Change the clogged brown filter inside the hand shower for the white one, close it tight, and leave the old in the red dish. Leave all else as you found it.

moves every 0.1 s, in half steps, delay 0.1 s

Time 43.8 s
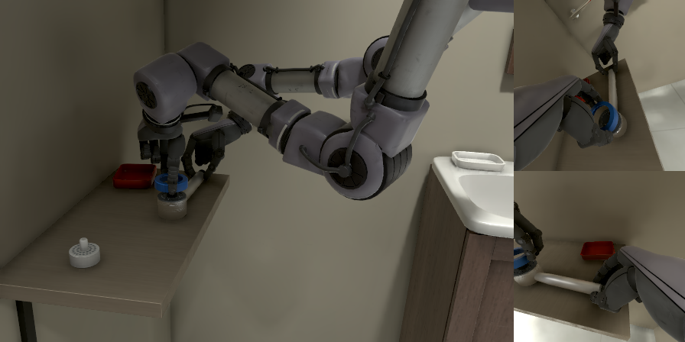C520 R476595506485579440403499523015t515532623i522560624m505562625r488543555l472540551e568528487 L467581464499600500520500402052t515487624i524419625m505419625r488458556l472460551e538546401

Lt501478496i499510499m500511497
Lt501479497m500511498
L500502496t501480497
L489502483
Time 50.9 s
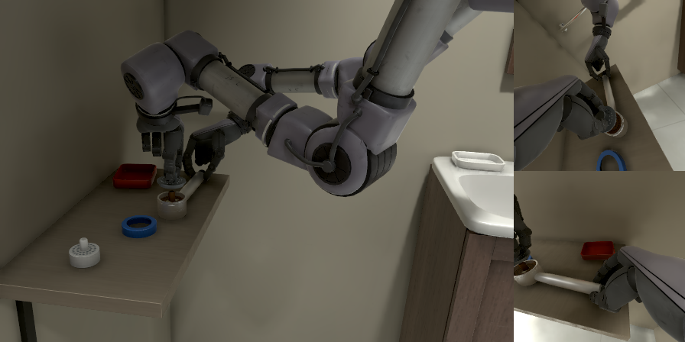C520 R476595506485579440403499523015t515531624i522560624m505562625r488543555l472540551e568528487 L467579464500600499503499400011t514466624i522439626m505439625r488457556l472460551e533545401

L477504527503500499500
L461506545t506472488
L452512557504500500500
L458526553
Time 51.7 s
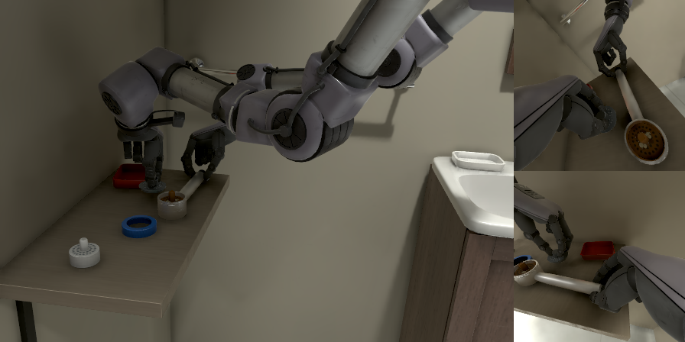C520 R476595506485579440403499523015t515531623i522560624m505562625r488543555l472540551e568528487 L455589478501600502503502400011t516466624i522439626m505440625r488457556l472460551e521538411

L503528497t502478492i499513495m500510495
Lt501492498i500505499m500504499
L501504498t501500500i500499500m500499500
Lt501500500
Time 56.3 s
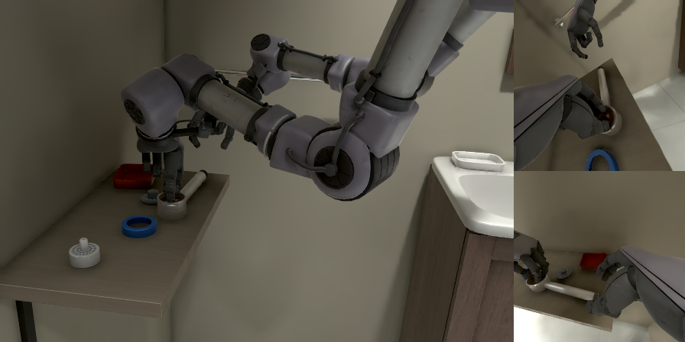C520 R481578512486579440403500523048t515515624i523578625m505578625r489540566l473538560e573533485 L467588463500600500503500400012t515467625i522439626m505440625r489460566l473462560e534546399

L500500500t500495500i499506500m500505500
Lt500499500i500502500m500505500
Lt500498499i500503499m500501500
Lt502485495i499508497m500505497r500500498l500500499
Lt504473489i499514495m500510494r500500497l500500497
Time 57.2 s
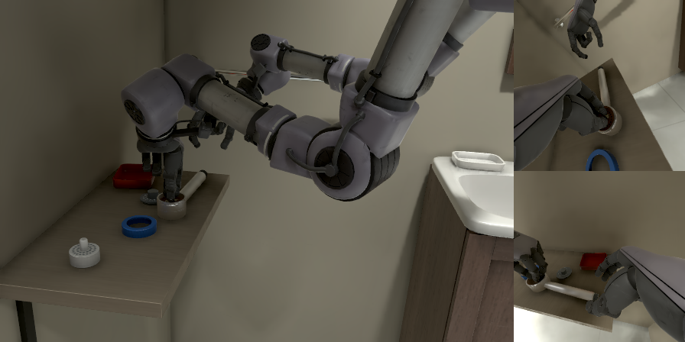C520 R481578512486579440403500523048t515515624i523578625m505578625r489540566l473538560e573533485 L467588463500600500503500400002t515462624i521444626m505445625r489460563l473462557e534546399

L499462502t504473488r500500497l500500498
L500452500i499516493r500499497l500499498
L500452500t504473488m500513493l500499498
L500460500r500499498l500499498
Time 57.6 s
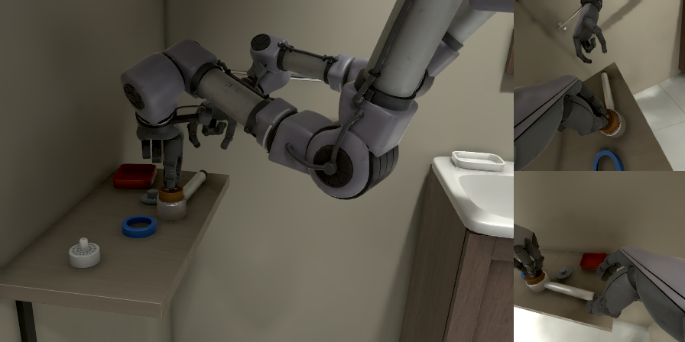C520 R481578512486579440403500523048t515515624i523578625m505578625r489540566l473538560e573533485 L467581463500600500503500400002t514462624i521444626m505445625r488459559l473462554e534545400

L499478502t504472487r500499498l500499498
Li499517493
L500500500t505471486m500514492r500499499l500499499
Ll500499499
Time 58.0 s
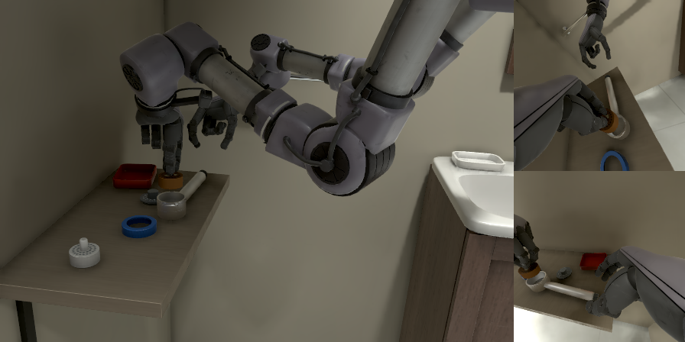C520 R481578512486579440403500523048t515515624i523578625m505578625r489540566l473538560e573533485 L467575464500600500503500400002t514462624i521444626m505445625r488458556l472461551e533545401

B501501500
B507504500
B516509500
B520511500
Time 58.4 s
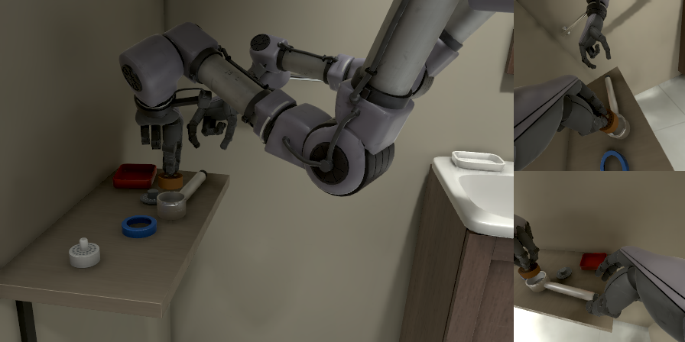C520 R480578512486579440403500523048t515515624i523578625m505578625r489540566l473538560e572533485 L467575464500600500503500400002t514461624i521444626m505444625r488457556l472460551e532545401

B514508500
hold
hold
hold
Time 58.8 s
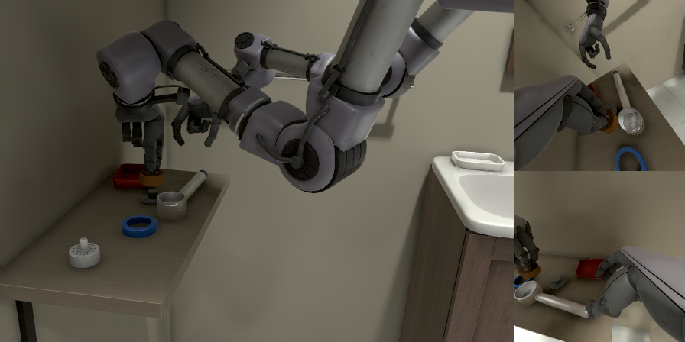C520 R472578513486579440403500522048t515515624i523578625m505578625r489540566l473538560e565533486 L459575465500600500503500400002t514461624i521444626m505444625r488457556l472460551e525545402

hold
hold
hold
hold
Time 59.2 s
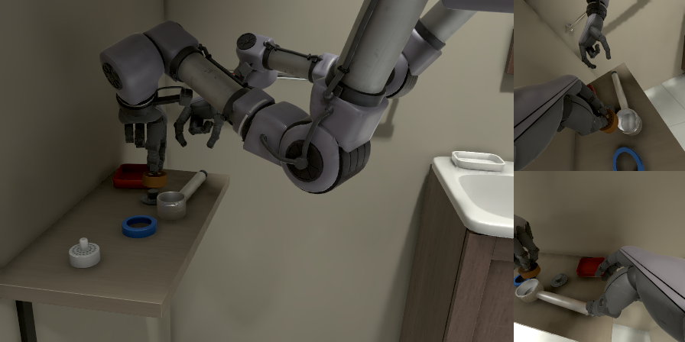C520 R473578513486579440403500523048t515515624i523578625m505578625r489540566l473538560e566533486 L460575465500600500503500400002t514461624i521444626m505444625r488457556l472460551e525545402

hold
L492500516500498500500
L484502535502496501500
L473504558504492501500
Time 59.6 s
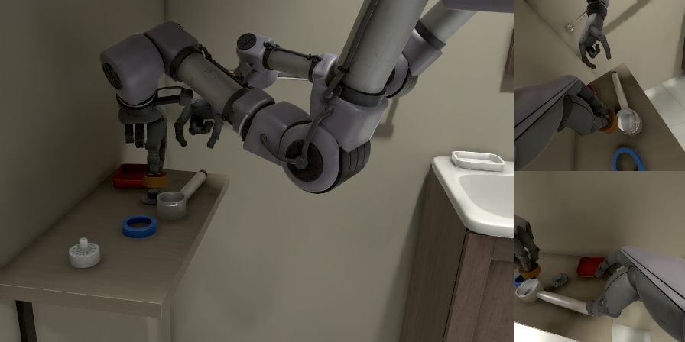C520 R473578513486579440403500523048t515515624i523578625m505578625r489540566l473538560e566533486 L459575466500600500503500400002t514461624i521444626m505444625r488457556l472460551e525545403

L468506573504490501500
L461506584506490502500t505470485i498519491m500515491
L459506589506488502500t505468484i498520491m500516491
L457506590506488502500
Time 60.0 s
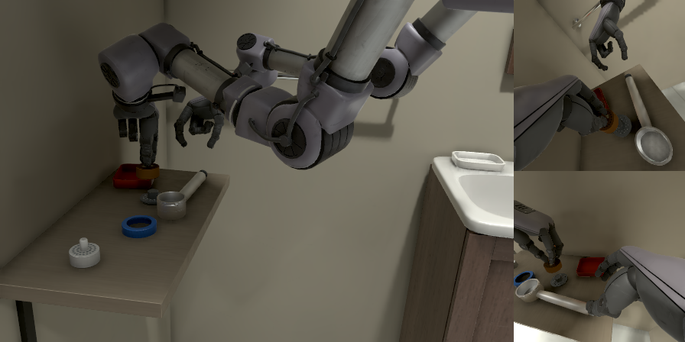C520 R473578513486579440403500523048t515515624i523578625m505578625r489540566l473538560e566533486 L453577480499600503509503400002t514461624i521444626m505445625r488457556l472460551e520539413

L459506589506488502500
L464516578506488502500
L471526564506490502500
L484540537
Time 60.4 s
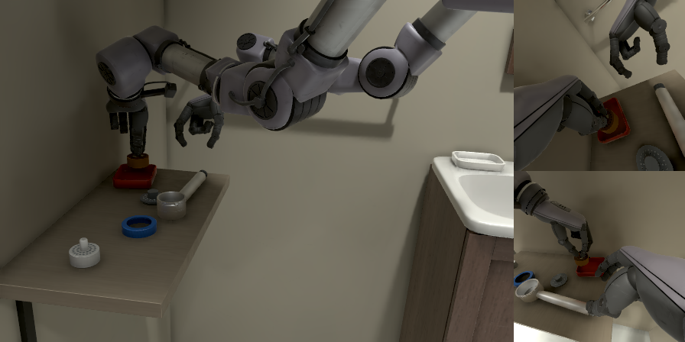C520 R473578513486579440403500523048t515515624i523578625m505578625r489540566l473538560e566533486 L444579498499600506518506402002t514461624i521444626m505445625r488457556l472460551e512530425

L494546515
L500540500
L501526498t504475489i499515494m500513493
L500512500t501491497i500505498m500504498
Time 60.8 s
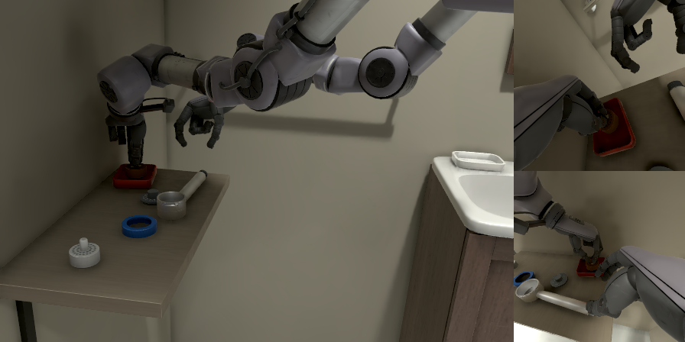C520 R473578513486579440403500523048t515515624i523578625m505578625r489540566l473538560e566533486 L442587503498600507520508402002t514461624i521444626m505445625r488457556l472460551e508525428

Lt500501500i500499500m500499500
hold
hold
Lt500500499i500499500m500499500
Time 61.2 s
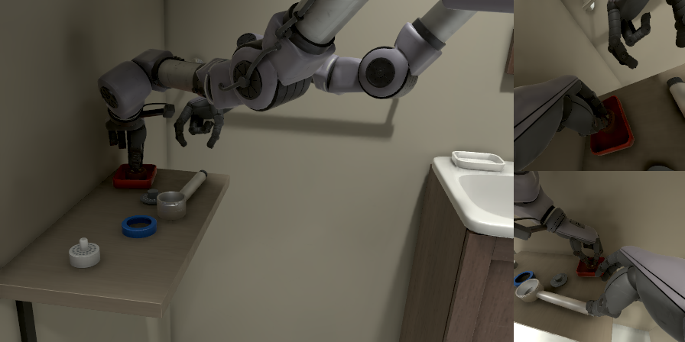C520 R473578513486579440403500523048t515515624i523578625m505578625r489540566l473538560e566533486 L442589503498600508520508402006t514464624i521442626m505443625r488457556l472460551e508525428

Lt500502500i500497500m500497500
Lt500507500i501493499m500493499r500501503l500501502
Lt501508500i501492499m500491499r500502506l500501504
Lt501505500i500495499m500495500r500503507l500501505
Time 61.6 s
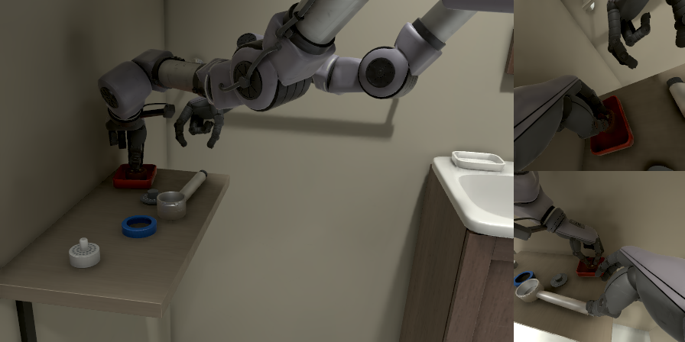C520 R473578513486579440403500523048t515515624i523578625m505578625r489540566l473538560e566533486 L442589503498600508520508402015t514468624i522438625m505438625r488458558l472460552e508525428

Li500499500m500499501r500501505l500501505
L498498499r500500504l500501504
L499482497l500501503
L499468491t500502500i500499500m500499500r500500502l500501502
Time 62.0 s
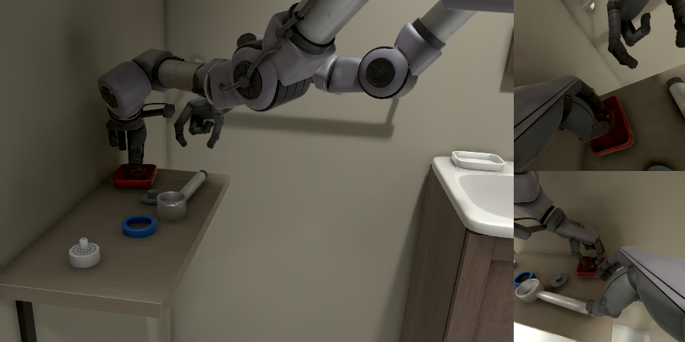C520 R473578513486579440403500523048t515515624i523578625m505578625r489540566l473538560e566533486 L442588503498600508520508402021t515471624i522435625m505435626r489460565l473462558e508525428

L500474461498500499500
L499486431
L498496409498500499500
L497500407496500499500
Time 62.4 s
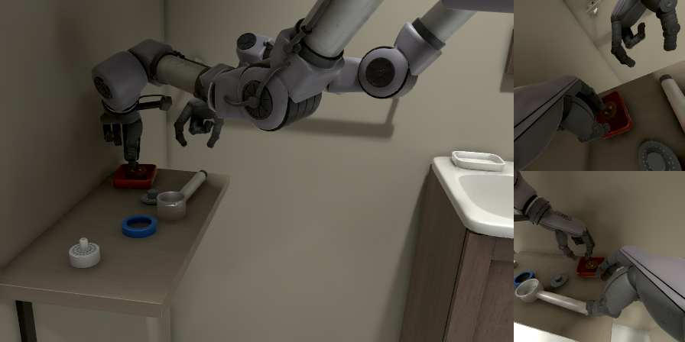C520 R473578513486579440403500522048t515515624i523578625m505578625r489540566l473538560e566533486 L442583493497600507520507402024t515473624i522434625m505434626r489460566l473463559e511531422

L497500407
L497500407
L498500405496502499500
L497500407
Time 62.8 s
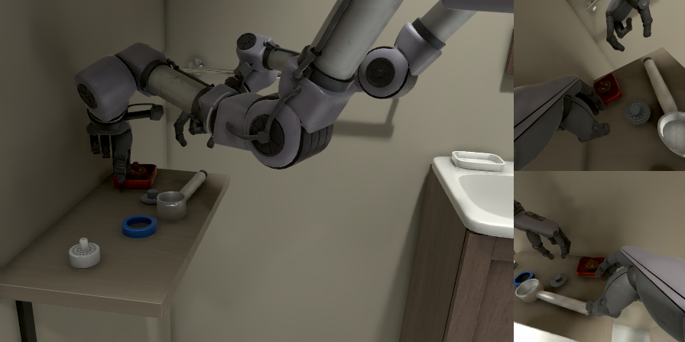C520 R473578513486579440403500522048t515515624i523578625m505578625r489540566l473538560e566533486 L441583473498600505520506402024t515473624i522434625m505434626r489460566l473463559e514539408

L497500409497500497500
L497500407
L499500408496500499500
L498500405
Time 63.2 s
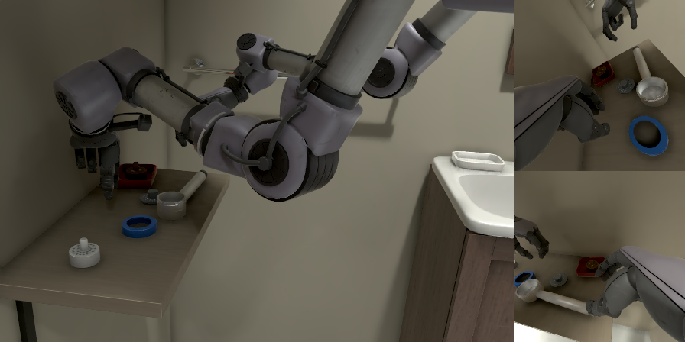C520 R473578513486579440403500523048t515515624i523578625m505578625r489540566l473538560e566533486 L441583453499600503520503402024t515473624i522434625m505434626r489460566l473463559e513544391

L498500405
L497500407498500499500
L498500411496500499500
L498500416
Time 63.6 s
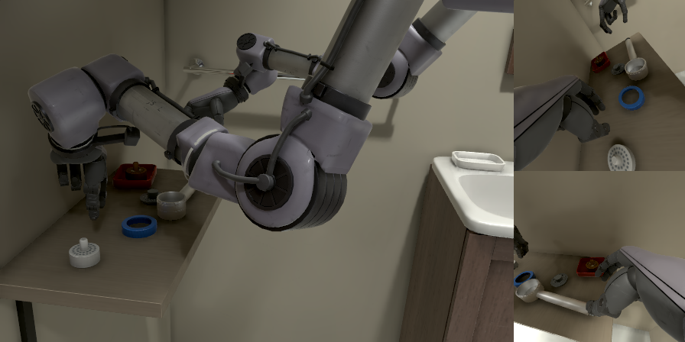C520 R473578513486579440403500523048t515515624i523578625m505578625r489540566l473538560e566533486 L440583433499600501520502402024t515473624i522434625m505434626r489460566l473463559e512544370

L497500435499500497500
L499500452
L500498477
L499500491
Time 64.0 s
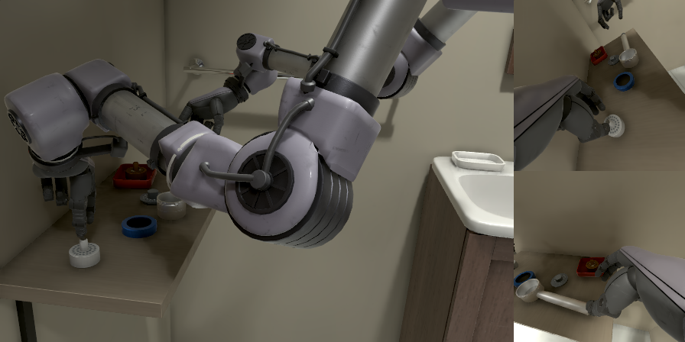C520 R473578513486579440403500523048t515515624i523578625m505578625r489540566l473538560e566533486 L440583420500600500520500402024t515473624i522434625m505434626r489460566l473463559e510539353

hold
hold
L500500500
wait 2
L503516499
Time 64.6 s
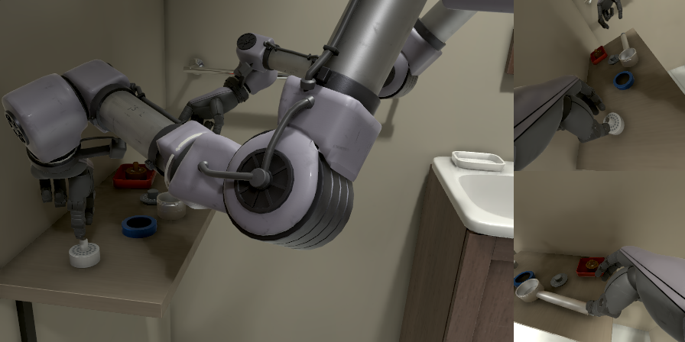C520 R473578513486579440403500523048t515515624i523578625m505578625r489540566l473538560e566533486 L440583420500600500520500402024t515473624i522434625m505434626r489460566l473463559e510538352

L503534499
L503538499
L500530500t500499500i500501500m500502500
L500516500t500495500i500504500m500506500
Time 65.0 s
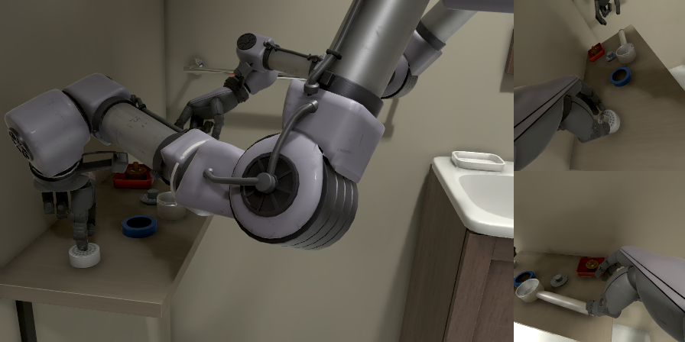C520 R474578513486579440403500523048t515515624i523578625m505578625r489540566l473538560e566533486 L440588420500600500520500402024t515473624i522434625m505434626r489460566l473463559e511540354

Li500504500
L500500500t500496500i500505500m500506500
Lt500496500i500505500m500506500
Li500505500m500506500
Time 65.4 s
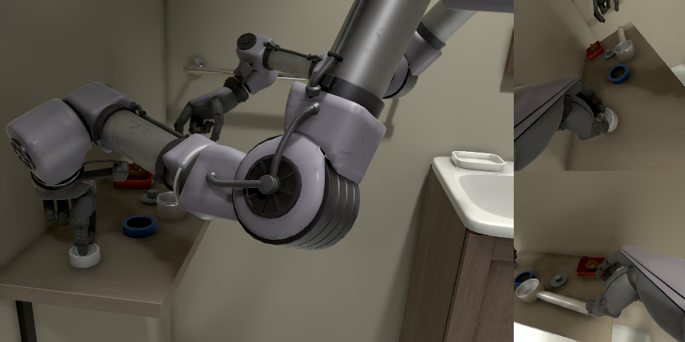C520 R473578513486579440403500523048t515515624i523578625m505578625r489540566l473538560e566533486 L440590420500600500520500402014t515468624i522438625m505440626r489460566l473463559e512540354

Lt500496500i500505500m500506499
Lt500496500i500505500m500506499
Lt500501500m500501500
Lt501488496i500506498m500506497r500500499l500500499
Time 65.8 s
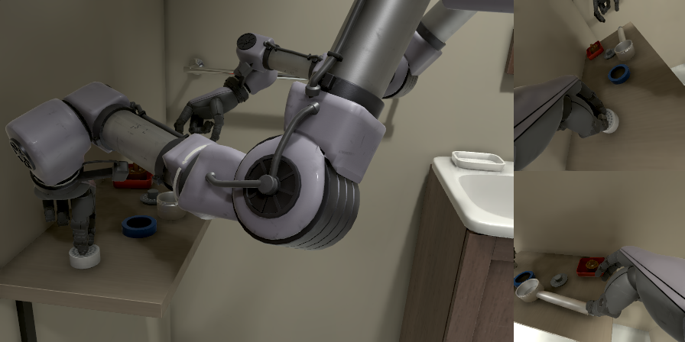C520 R473578513486579440403500523048t515515624i523578625m505578625r489540566l473538560e566533486 L440590420500600500520500402006t515466625i521443626m505446626r489460566l473463559e512540354

Lt503474489i499511494m500511493r500500497l500500498
Lt504470486i499513493m500513492l500500497
L500498500t503477491i499511495m500510495r500500497
L500486500i499514494r500500497l500500498
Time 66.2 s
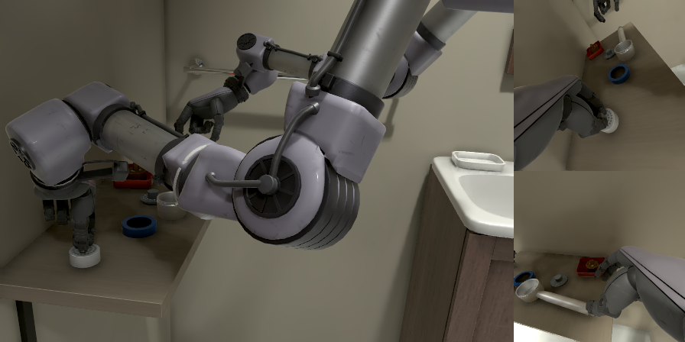C520 R473578513486579440403500523048t515515624i523578625m505578625r489540566l473538560e566533486 L440590420500600500520500402001t515462623i521443625m505448624r489460564l473463557e512540354

L500472500t502478491i499515494m500510495l500500498
L501454503r500500497l500500498
L503442508t502477490i499516494l500499498
L512448535t502476489m500511494r500499497l500499498
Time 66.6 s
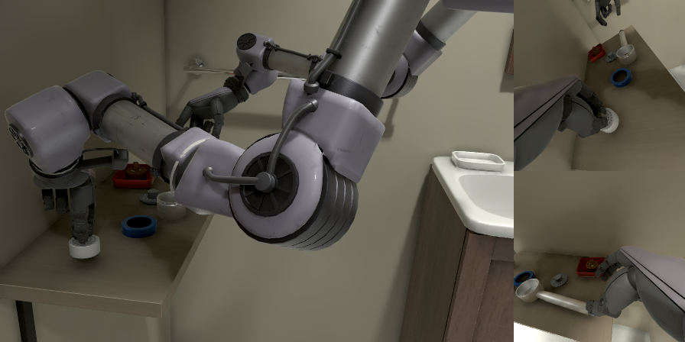C520 R473578513486579440403500523048t515515624i523578625m505578625r489540566l473538560e566533486 L441585420500600500520500402001t515462623i521443625m505449625r489460560l473463555e511539352

L527466564r500499497l500499498
L538486590t503475489i499517493l500499498
L543498600r500499498
L544502603t503474488i499518492m500512493l500499499
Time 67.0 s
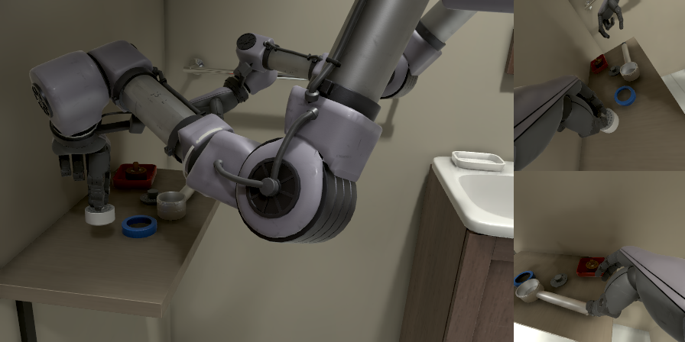C520 R473578513486579440403500523048t515515624i523578625m505578625r489540566l473538560e566533486 L445577431500600501520500402001t515462623i521443626m505449625r488459557l473461552e514543363

L545500605t503473487r500499499l500499499
L543500600r500499500
L539500594
L531502574497500501500t503472487i498519492m500513493
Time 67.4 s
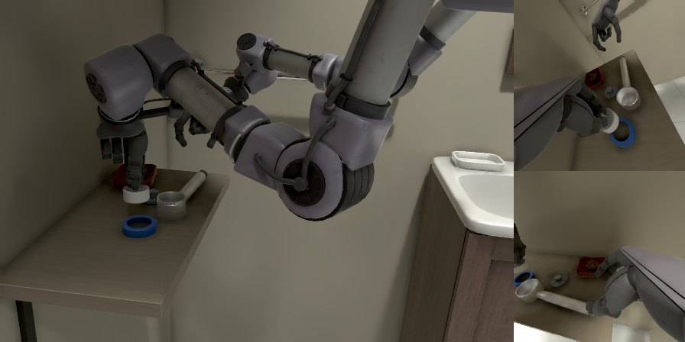C520 R473578513486579440403500523048t515515624i523578625m505578625r489540566l473538560e566533486 L455577453500600501520500402001t515462623i521443625m505449624r488457555l472460551e525547390

L523500552t503471486i498519491
L511500526i498520491
Lt504470485m500513492
hold
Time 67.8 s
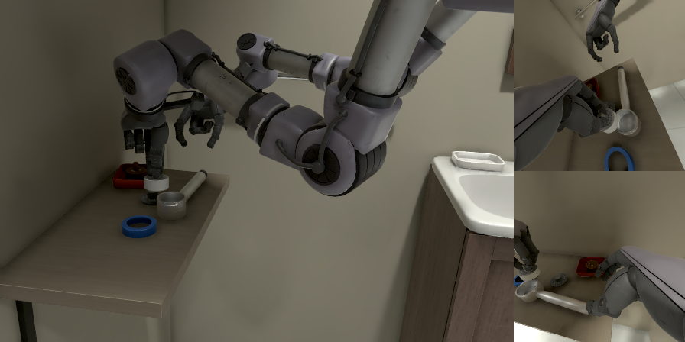C520 R474578513486579440403500523048t515515624i523578625m505578625r489540566l473538560e566533486 L460577465500600499520499402001t515462623i521444625m505449625r488457556l472460551e531546403

hold
B499499500
B493496500
B484491500
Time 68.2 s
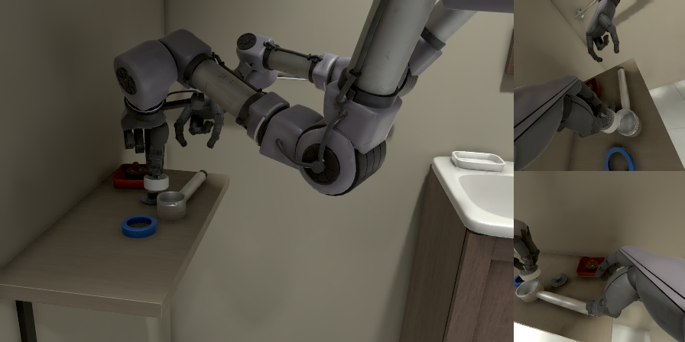C520 R473578513486579440403500523048t515515624i523578625m505578625r489540566l473538560e566533486 L460577465500600499520499402000t515462623i521444626m505449624r488457556l472460551e531546403

B480488500
Li498522490m500508496 B486491500
hold
hold
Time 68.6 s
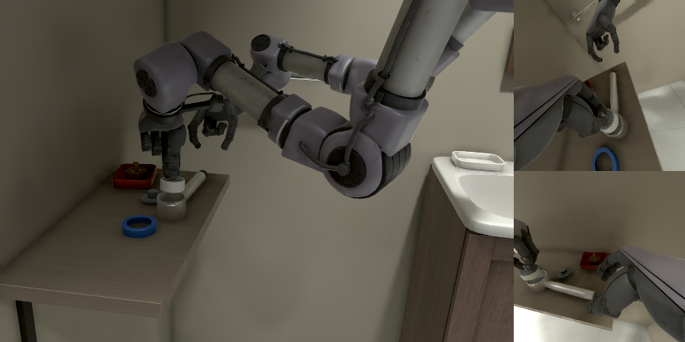C520 R482579512487579440403501523048t515515624i523578625m505578625r489540566l473538560e573533485 L469578464500600499520499402000t515461623i521443626m505452623r488457556l472460551e538546402

hold
hold
hold
hold
